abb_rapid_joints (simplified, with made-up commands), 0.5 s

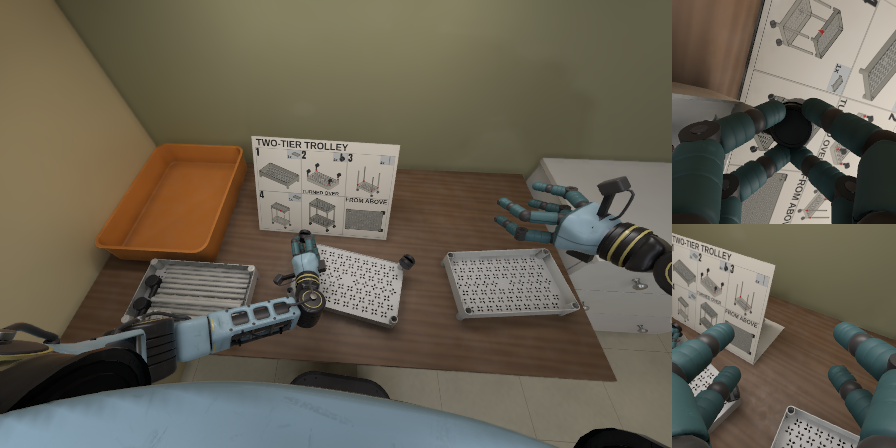R joints -21 38 27 129 79 -55 59, 468 -289 364, 75 52 -41, 57 -82 0, 69, tips 19 -43 131, 19 43 131, -19 43 131, -19 -43 131. L joints 14 23 -69 80 -57 -69 -56, 490 148 82, 92 24 -30, 22 30 93, 10, tips 20 20 130, 19 -7 128, -19 -1 128, -19 9 131. Torso joints 801. Base. Head 8 56. Camera 119 8 749, 55 8 -83, 14 -99 0
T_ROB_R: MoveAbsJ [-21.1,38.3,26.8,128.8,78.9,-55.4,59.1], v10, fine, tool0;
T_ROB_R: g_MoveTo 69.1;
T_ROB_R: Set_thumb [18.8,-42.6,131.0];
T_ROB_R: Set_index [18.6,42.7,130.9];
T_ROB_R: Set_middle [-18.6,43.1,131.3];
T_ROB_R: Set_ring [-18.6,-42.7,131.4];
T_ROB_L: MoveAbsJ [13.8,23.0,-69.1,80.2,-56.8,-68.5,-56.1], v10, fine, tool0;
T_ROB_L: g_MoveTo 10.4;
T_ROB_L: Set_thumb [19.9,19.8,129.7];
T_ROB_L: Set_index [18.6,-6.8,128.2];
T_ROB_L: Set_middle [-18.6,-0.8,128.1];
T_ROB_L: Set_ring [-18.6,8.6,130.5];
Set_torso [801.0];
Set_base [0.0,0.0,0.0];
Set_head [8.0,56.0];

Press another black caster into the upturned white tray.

T_ROB_R: MoveAbsJ [-21.1,38.4,26.9,128.9,78.9,-55.5,59.2], v10, fine, tool0;
T_ROB_R: g_MoveTo 69.4;
T_ROB_R: Set_thumb [18.8,-42.8,131.0];
T_ROB_R: Set_index [18.6,43.0,130.9];
T_ROB_R: Set_middle [-18.6,43.4,131.3];
T_ROB_R: Set_ring [-18.6,-43.1,131.4];
T_ROB_L: MoveAbsJ [13.5,23.6,-69.0,81.8,-56.2,-68.9,-57.4], v20, fine, tool0;
T_ROB_L: g_MoveTo 15.8;
T_ROB_L: Set_thumb [20.2,23.6,129.6];
T_ROB_L: Set_index [18.6,-10.5,128.6];
T_ROB_L: Set_middle [-18.6,-4.5,128.4];
T_ROB_L: Set_ring [-18.6,11.8,130.6];
